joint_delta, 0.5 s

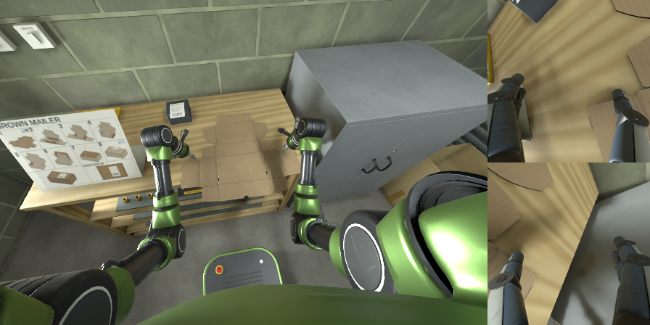R joints 13 12 116 11 -110 23, 626 -338 79, 78 -25 -57, 42 -47 77, 126, tips 0 -79 144, 12 74 147, -12 74 147. L joints -2 17 109 20 -110 62, 634 203 56, 59 24 -77, -35 -79 -51, 126, tips 0 77 145, 12 -74 147, -12 -74 147. Torso joints 521. Base. Head -10 57. Camera 103 -13 694, 54 -9 -84, -17 -99 0

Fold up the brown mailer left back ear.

R464492622581530615500t500504502i500500500m500500500 L562539444626510293500t500499501 B500500500
